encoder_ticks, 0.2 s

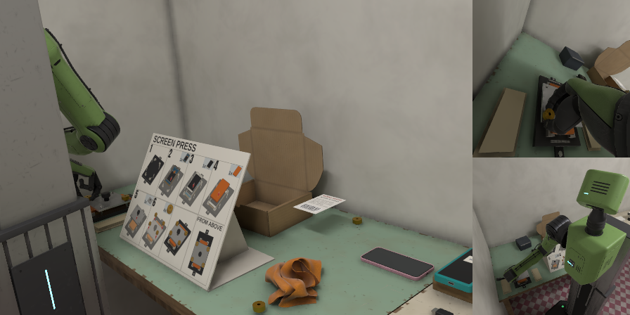R joints -13 29 100 -109 128, 262 -412 51, 0 1 -100, -60 -80 -1, 17, tips 13 31 124, 24 65 125, 6 63 125, -10 41 57. Torso joints 809. Base. Camera -1047 456 528, 60 -76 -26, -80 -59 -10
1898,2373,3186,802,3502,17,13,31,124,24,65,125,6,63,125,-10,41,57,809,0,0,2048

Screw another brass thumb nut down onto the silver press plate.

1808,2415,3256,947,3339,18,13,30,124,24,66,124,6,63,124,-10,40,60,809,0,0,2048
